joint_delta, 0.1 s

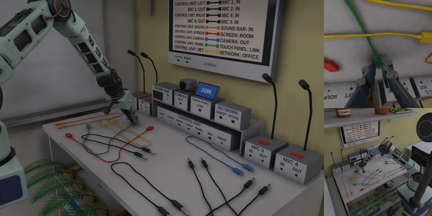R joints -35 54 -7 89 -12 2 21, 660 334 844, 54 21 -81, -38 92 -1, 14. Torso joints 368. Base. Camera -4 -707 1309, 59 74 -32, 78 -62 0

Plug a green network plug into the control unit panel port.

R499482497514502505501487 B500500500
